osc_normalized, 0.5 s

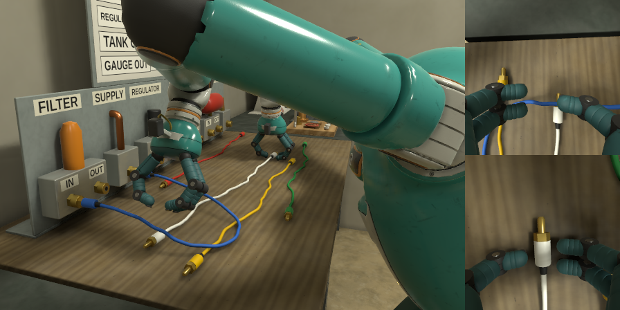R 419 -393 1, -2 -23 -97, -100 10 0, 30, tips 0 -24 130, 12 23 131, -12 22 129. L 456 252 79, 4 48 -87, 100 -10 -1, 30, tips 0 24 130, 12 -23 131, -12 -23 131. Base. Camera 162 751 325, 31 -91 -26, -94 -33 1

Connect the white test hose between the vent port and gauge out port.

[0.000, 0.000, 0.000, 0.000, 0.000, 0.000, 0.70, 0.000, 0.043, 0.002, 0.000, -0.049, 0.001, 0.000, -0.032, 0.003, 0.000, 0.000, 0.000, 0.000, 0.000, 0.000, 0.52, 0.000, 0.000, 0.000, 0.000, 0.000, 0.000, 0.000, 0.000, 0.000, 0.000, 0.000, 0.000]
